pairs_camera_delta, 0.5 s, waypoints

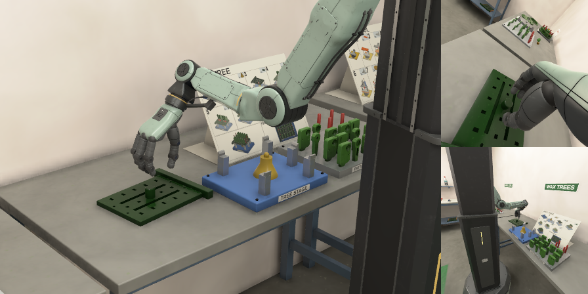R -164 51 1928, -1 93 38, -75 24 -61, 48, tips 20 22 149, 27 90 150, 5 90 150, -16 90 146. Base. Camera 863, 2 -92 -38

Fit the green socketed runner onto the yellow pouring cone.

position x=-29 y=+31 z=+2 rotation rx=+0.4 ry=-5.3 rz=-1.6 grip=+1 thumb thumb_x=+0 thumb_y=+0 thumb_z=+0 index index_x=+0 index_y=+0 index_z=+0 middle middle_x=+0 middle_y=+0 middle_z=+0 | base forward=+0 left=+0 turn_left=+0.0
